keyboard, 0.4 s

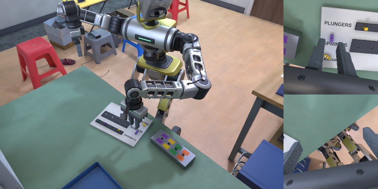R -329 622 1024, 0 100 0, -31 0 95, 110. L -37 784 650, 0 100 -1, -78 0 63, 22. Base. Camera 879, 0 68 73, 100 1 0

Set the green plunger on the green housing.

L> a83 f6 w41 q3
